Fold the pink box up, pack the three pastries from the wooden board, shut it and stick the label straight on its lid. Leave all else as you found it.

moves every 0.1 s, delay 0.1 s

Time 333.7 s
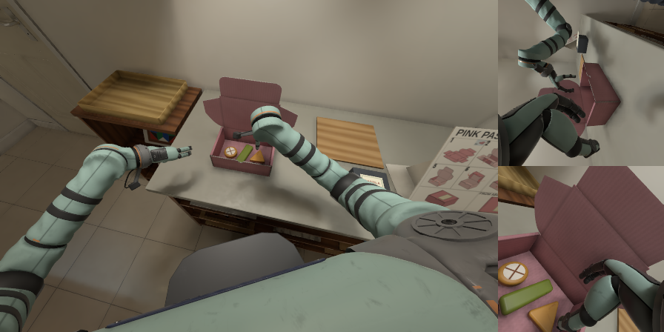C557 R513614354498600508508492599069t512499604i518580605m504580605e573605298 L447616337508574566403520490041t513487605i518434605m503433605e391599242 E486553

R478462494519487505500e508486513
R479463498520486505500t500497500i500503500m500503500e512482514
R480464501520486505500i500502500e513480514
R481466503520486505500t500497500i500503500m500503500e514480514
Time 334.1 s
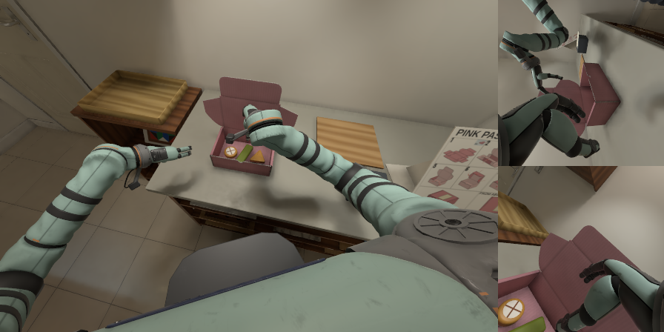C557 R502597353487593535490464593074t512496604i518583605m503582605e576599304 L447616337508574567403520490041t513487605i518434605m503433605e391599242 E486553

R481467504520486506500e514479513
R480468504520486506500t500498500i500502500m500503500
R480468504519486506500t500498500m500503500
R480469504519485506500t500498499i500502499m500503500
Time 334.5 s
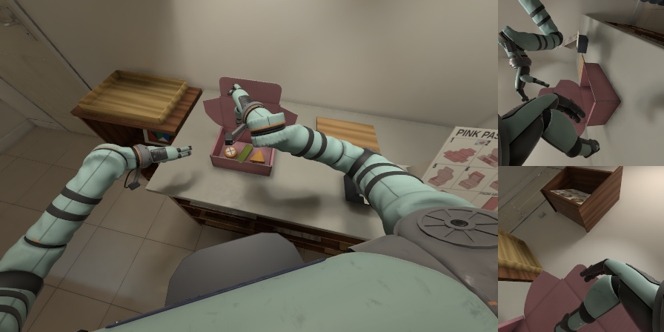C557 R493582355471577557476437574081t512492604i518586605m503585605e581590309 L447616337508574566403520490041t513487605i518434605m503433605e391599242 E486553

R481471504519486505500
R485476503516489504500t500498500i500503499m500502500
R489482502511492504500e503489505
R495489501506495502500e502492504
